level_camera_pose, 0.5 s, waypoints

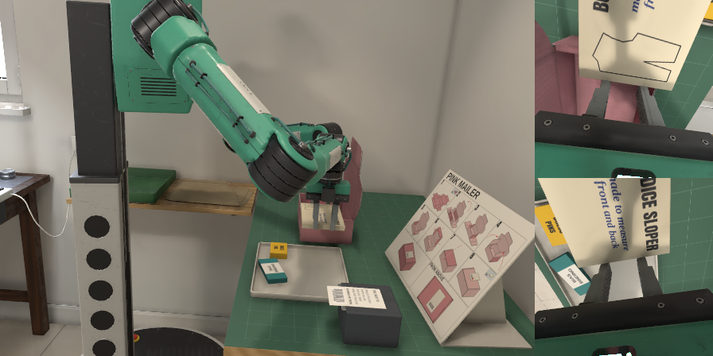R 174 456 1116, 0 100 -3, 100 0 -5, 35. L 184 458 1298, 0 100 1, -100 0 5, 35. Base. Camera 577, 1 29 96, 100 -5 0
R543614529500600497600500495035 L546615575500600501400500505035 B500500500

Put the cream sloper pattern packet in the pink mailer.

R550617573500600499600500496035 L552617616499600500400499505035
